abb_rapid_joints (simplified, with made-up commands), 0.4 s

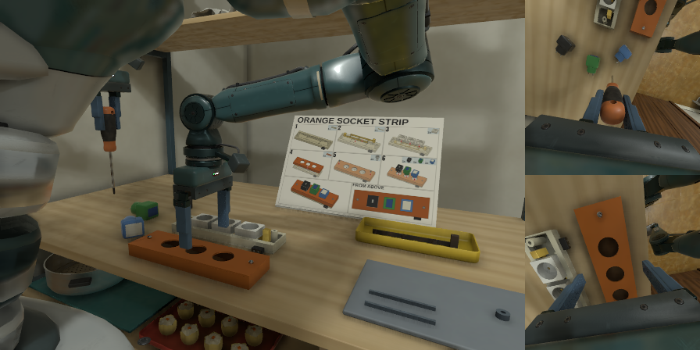R joints 75 17 -102 104 72 -78 12, 358 -11 67, 0 0 -100, -98 21 0, 102. L joints 102 55 -101 98 97 -87 123, 478 281 245, 0 -2 -100, -99 15 0, 33. Torso joints 451. Base. Camera -140 -244 281, 95 25 -20, 25 -97 1
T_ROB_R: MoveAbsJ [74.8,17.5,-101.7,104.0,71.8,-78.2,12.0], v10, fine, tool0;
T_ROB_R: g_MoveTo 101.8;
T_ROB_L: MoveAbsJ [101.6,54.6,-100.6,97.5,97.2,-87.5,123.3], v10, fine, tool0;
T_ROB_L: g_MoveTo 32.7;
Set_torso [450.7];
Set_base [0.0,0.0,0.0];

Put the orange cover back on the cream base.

T_ROB_R: MoveAbsJ [70.6,16.3,-104.1,99.7,67.8,-74.8,10.7], v150, fine, tool0;
T_ROB_L: g_MoveTo 0.0;
Set_base [-0.2,-0.1,0.0];
